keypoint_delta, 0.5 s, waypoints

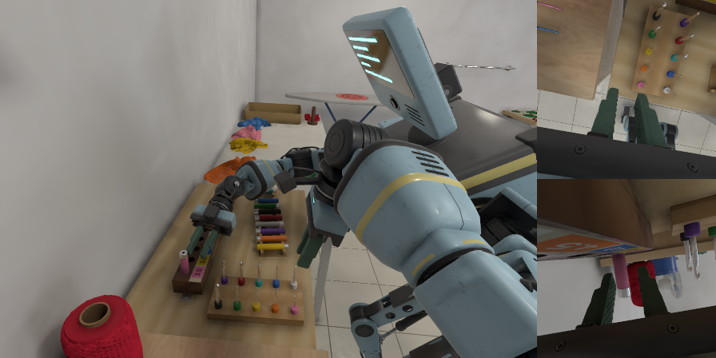R -158 494 566, -29 36 -89, 96 6 -29, 27. L 77 342 391, -26 97 1, 7 1 100, 21. Base. Camera 567, 2 45 89, 100 -4 0

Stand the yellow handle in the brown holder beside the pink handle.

R545455515548561514540595566 L500500500 B500500500
